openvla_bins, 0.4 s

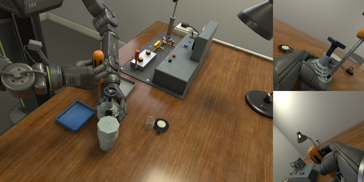R -98 -78 552, 46 -46 76, 88 36 -32, 10, tips 14 28 103, 20 51 104, 5 50 103, -8 37 48, -18 33 44. L -94 73 646, -43 77 -47, -90 -36 24, 73, tips 12 3 104, 18 -88 105, 3 -78 106, -10 -77 103, -23 -77 90. Camera 566, 12 -73 -67

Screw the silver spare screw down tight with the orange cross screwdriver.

132 127 129 123 160 157 0 128 128 128 128 128 128 128 128 128 128 128 128 128 128 128 128 128 128 128 128 128 183 128 128 128 128 128 128 128 128 128 128 128 128 128 128 128
